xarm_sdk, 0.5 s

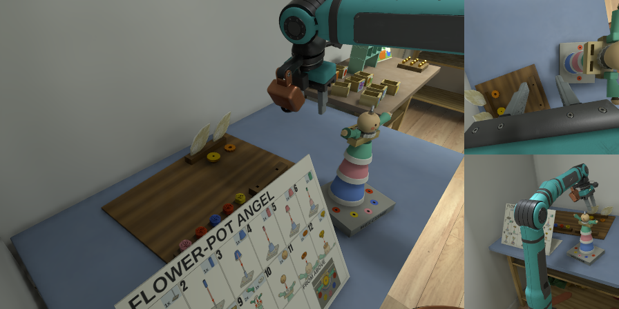R 669 -7 253, -2 -31 -95, -100 -1 3, 52. Base. Camera 309 607 586, 59 -56 -58, -68 -73 1
arm.set_servo_cartesian([668.6, -7.1, 253.3, 178.5, -18.3, -89.1])
arm.set_gripper_position(404)
base.move(0.0, 0.0, 0.0)

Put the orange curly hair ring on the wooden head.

arm.set_servo_cartesian([775.8, 11.4, 161.6, 178.3, -10.1, -68.1])
